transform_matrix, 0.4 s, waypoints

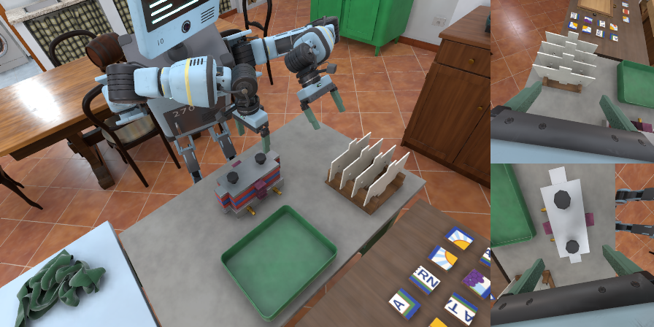R 472 104 233, -1 0 -100, -96 -28 0, 110. L 504 362 232, 63 16 -76, 25 -97 1, 110. Base. Camera 1068 -92 810, -66 17 -73, 39 91 -14
right matrix: 0.283 -0.959 -0.005 0.472 -0.959 -0.283 0.001 0.104 -0.003 0.004 -1.000 0.233; gripper: 0.110
left matrix: 0.735 0.249 0.631 0.504 0.193 -0.968 0.158 0.362 0.650 0.006 -0.760 0.232; gripper: 0.110
base: 0.000 0.000 0.000

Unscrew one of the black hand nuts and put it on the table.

right matrix: 0.203 -0.979 0.004 0.475 -0.979 -0.203 0.003 0.110 -0.002 -0.005 -1.000 0.232
left matrix: 0.735 0.249 0.631 0.504 0.193 -0.968 0.157 0.362 0.650 0.006 -0.760 0.232
